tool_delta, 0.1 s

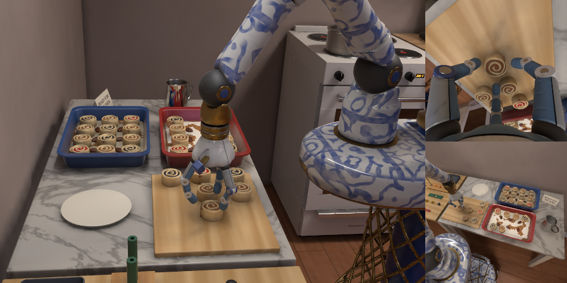R 25 564 945, 0 100 0, -65 0 76, 61, tips 0 -39 146, 33 19 146, -33 19 146. Base. Camera 631, 2 41 91, 100 -5 0

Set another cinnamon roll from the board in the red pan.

R500501520500500500501t500500500i501500500m500500500 B500500500
